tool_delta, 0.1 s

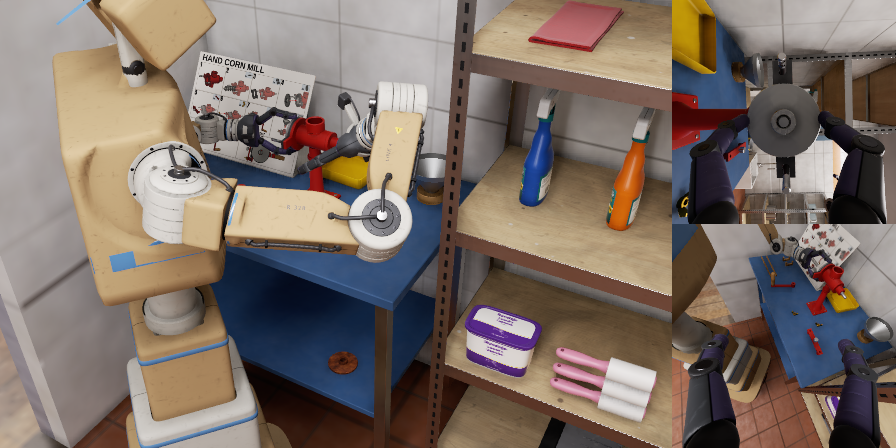R -17 688 1218, -43 63 65, 80 -7 59, 126, tips 0 -74 146, 0 74 147. L -137 905 1727, 99 0 -12, 0 -100 0, 79, tips 0 48 146, 0 -48 146. Base. Camera 1104, -1 57 82, 100 2 0

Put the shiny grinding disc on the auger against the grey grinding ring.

R500500500 L500500501500500500486t500496500i500508500 B500500500
